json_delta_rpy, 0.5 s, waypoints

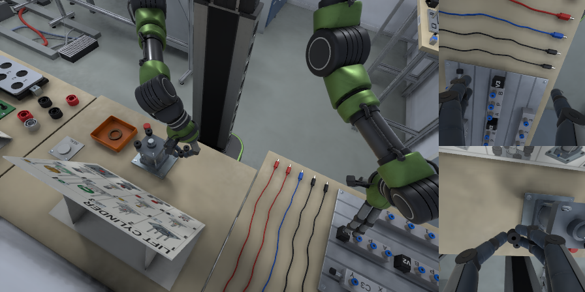R 454 75 95, 1 -5 -100, 7 -100 5, 12, tips 0 -15 145, 12 14 146, -12 16 146. L 442 593 141, 0 0 -100, -100 0 0, 126, tips 0 75 145, 12 -74 147, -12 -74 147. Base. Camera 807 267 726, -56 -12 -82, -35 93 10

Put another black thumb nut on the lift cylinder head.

{"right": {"position": {"x": 45.3, "y": -68.3, "z": 52.0}, "rotation": {"roll": -0.4, "pitch": 0.1, "yaw": 18.4}, "grip": 0.00, "thumb": {"thumb_x": 0.0, "thumb_y": 8.7, "thumb_z": -3.1}, "index": {"index_x": 0.0, "index_y": -7.4, "index_z": -2.8}, "middle": {"middle_x": 0.0, "middle_y": -7.1, "middle_z": -2.3}}, "left": {"position": {"x": -0.1, "y": -0.3, "z": 0.3}}, "base": {"forward": -0.1, "left": -0.1, "turn_left": 0.0}}
